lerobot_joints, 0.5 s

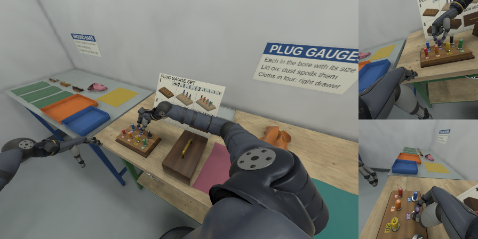R joints 41 48 -41 100 53 -55 48, 612 -202 965, 8 46 -88, 100 -5 6, 2, tips 17 34 124, 17 57 126, 6 45 63, -10 43 56, -22 41 51. L joints 69 24 -71 61 99 -59 -20, 637 48 944, -24 -23 -94, -62 78 -3, 96, tips 15 12 123, 21 -106 124, 4 -106 125, -13 -107 122, -28 -104 102. Torso joints 733. Base. Head -41 41. Camera 113 -56 1452, 56 -50 -66, -66 -75 0
{"right_j1.pos": 40.5, "right_j2.pos": 47.7, "right_j3.pos": -40.5, "right_j4.pos": 100.0, "right_j5.pos": 53.3, "right_j6.pos": -54.7, "right_j7.pos": 47.9, "right_grip.pos": 2, "right_thumb_x.pos": 16.7, "right_thumb_y.pos": 34.4, "right_thumb_z.pos": 124.3, "right_index_x.pos": 17.3, "right_index_y.pos": 57.2, "right_index_z.pos": 125.8, "right_middle_x.pos": 6.3, "right_middle_y.pos": 45.3, "right_middle_z.pos": 62.9, "right_ring_x.pos": -9.9, "right_ring_y.pos": 43.3, "right_ring_z.pos": 55.7, "right_little_x.pos": -21.8, "right_little_y.pos": 41.3, "right_little_z.pos": 51.2, "left_j1.pos": 69.3, "left_j2.pos": 23.6, "left_j3.pos": -70.9, "left_j4.pos": 60.6, "left_j5.pos": 99.3, "left_j6.pos": -58.6, "left_j7.pos": -20.2, "left_grip.pos": 100, "left_thumb_x.pos": 15.1, "left_thumb_y.pos": 12.0, "left_thumb_z.pos": 123.1, "left_index_x.pos": 21.1, "left_index_y.pos": -105.7, "left_index_z.pos": 124.2, "left_middle_x.pos": 4.0, "left_middle_y.pos": -106.2, "left_middle_z.pos": 125.3, "left_ring_x.pos": -12.5, "left_ring_y.pos": -106.9, "left_ring_z.pos": 121.5, "left_little_x.pos": -28.1, "left_little_y.pos": -104.4, "left_little_z.pos": 102.2, "t1.pos": 733.0, "forward.pos": 0.0, "left.pos": 0.0, "turn_left.pos": 0.0, "pan.pos": -41.3, "tilt.pos": 41.4}

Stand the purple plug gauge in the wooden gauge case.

{"right_j1.pos": 40.4, "right_j2.pos": 47.8, "right_j3.pos": -40.6, "right_j4.pos": 100.1, "right_j5.pos": 53.3, "right_j6.pos": -54.8, "right_j7.pos": 48.0, "right_grip.pos": 9, "right_thumb_x.pos": 16.9, "right_thumb_y.pos": 28.9, "right_thumb_z.pos": 124.5, "right_index_x.pos": 17.1, "right_index_y.pos": 63.0, "right_index_z.pos": 126.0, "right_middle_x.pos": 6.3, "right_middle_y.pos": 44.6, "right_middle_z.pos": 62.6, "right_ring_x.pos": -10.0, "right_ring_y.pos": 43.5, "right_ring_z.pos": 55.5, "right_little_x.pos": -21.0, "right_little_y.pos": 40.5, "right_little_z.pos": 51.3, "left_j1.pos": 69.3, "left_j2.pos": 23.6, "left_j3.pos": -70.9, "left_j4.pos": 60.7, "left_j5.pos": 99.3, "left_j6.pos": -58.5, "left_j7.pos": -20.1, "left_grip.pos": 100, "left_thumb_x.pos": 15.1, "left_thumb_y.pos": 12.0, "left_thumb_z.pos": 123.1, "left_index_x.pos": 21.1, "left_index_y.pos": -105.7, "left_index_z.pos": 124.2, "left_middle_x.pos": 4.0, "left_middle_y.pos": -106.2, "left_middle_z.pos": 125.3, "left_ring_x.pos": -12.5, "left_ring_y.pos": -106.9, "left_ring_z.pos": 121.5, "left_little_x.pos": -28.1, "left_little_y.pos": -104.4, "left_little_z.pos": 102.2, "t1.pos": 732.9, "forward.pos": 0.0, "left.pos": -0.1, "turn_left.pos": 0.0, "pan.pos": -41.3, "tilt.pos": 41.4}
